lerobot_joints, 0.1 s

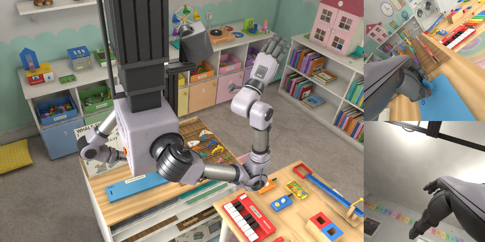R joints 57 6 132 -152 57 -170, 461 -76 909, 87 49 4, -3 -3 100, 96, tips 15 -12 123, 26 105 124, 5 106 125, -16 106 122, -40 102 103. L joints -54 -5 115 -4 -24 3, 141 255 58, 0 -2 -100, -100 -7 0, 21, tips 15 -29 125, 22 -66 125, 5 -64 125, -11 -41 64, -27 -39 57. Torso joints 633. Base. Camera -198 -848 1388, 29 71 -64, 93 -37 2
{"right_j1.pos": 57.4, "right_j2.pos": 5.8, "right_j3.pos": 131.8, "right_j4.pos": -151.8, "right_j5.pos": 57.3, "right_j6.pos": -169.9, "right_grip.pos": 100, "right_thumb_x.pos": 15.0, "right_thumb_y.pos": -12.1, "right_thumb_z.pos": 123.1, "right_index_x.pos": 25.9, "right_index_y.pos": 105.5, "right_index_z.pos": 124.4, "right_middle_x.pos": 5.0, "right_middle_y.pos": 106.4, "right_middle_z.pos": 125.3, "right_ring_x.pos": -16.1, "right_ring_y.pos": 106.2, "right_ring_z.pos": 121.7, "right_little_x.pos": -39.7, "right_little_y.pos": 102.0, "right_little_z.pos": 103.2, "left_j1.pos": -53.8, "left_j2.pos": -4.5, "left_j3.pos": 114.9, "left_j4.pos": -3.5, "left_j5.pos": -24.0, "left_j6.pos": 2.9, "left_grip.pos": 22, "left_thumb_x.pos": 15.3, "left_thumb_y.pos": -28.8, "left_thumb_z.pos": 124.7, "left_index_x.pos": 22.1, "left_index_y.pos": -65.6, "left_index_z.pos": 125.1, "left_middle_x.pos": 5.0, "left_middle_y.pos": -64.5, "left_middle_z.pos": 125.4, "left_ring_x.pos": -11.4, "left_ring_y.pos": -40.8, "left_ring_z.pos": 63.6, "left_little_x.pos": -27.3, "left_little_y.pos": -38.6, "left_little_z.pos": 57.3, "t1.pos": 633.2, "forward.pos": 0.0, "left.pos": 0.0, "turn_left.pos": 0.0}

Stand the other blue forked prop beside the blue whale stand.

{"right_j1.pos": 57.3, "right_j2.pos": 5.8, "right_j3.pos": 131.8, "right_j4.pos": -151.8, "right_j5.pos": 57.3, "right_j6.pos": -169.9, "right_grip.pos": 100, "right_thumb_x.pos": 15.0, "right_thumb_y.pos": -12.0, "right_thumb_z.pos": 123.1, "right_index_x.pos": 25.9, "right_index_y.pos": 105.4, "right_index_z.pos": 124.4, "right_middle_x.pos": 5.0, "right_middle_y.pos": 106.3, "right_middle_z.pos": 125.3, "right_ring_x.pos": -16.1, "right_ring_y.pos": 106.2, "right_ring_z.pos": 121.8, "right_little_x.pos": -39.7, "right_little_y.pos": 102.0, "right_little_z.pos": 103.2, "left_j1.pos": -54.8, "left_j2.pos": -4.7, "left_j3.pos": 117.6, "left_j4.pos": -3.1, "left_j5.pos": -25.6, "left_j6.pos": 2.3, "left_grip.pos": 21, "left_thumb_x.pos": 15.1, "left_thumb_y.pos": -28.5, "left_thumb_z.pos": 124.4, "left_index_x.pos": 21.9, "left_index_y.pos": -64.9, "left_index_z.pos": 125.3, "left_middle_x.pos": 5.0, "left_middle_y.pos": -64.7, "left_middle_z.pos": 125.5, "left_ring_x.pos": -11.6, "left_ring_y.pos": -40.6, "left_ring_z.pos": 65.3, "left_little_x.pos": -27.4, "left_little_y.pos": -38.0, "left_little_z.pos": 59.4, "t1.pos": 633.2, "forward.pos": 0.0, "left.pos": 0.0, "turn_left.pos": 0.0}
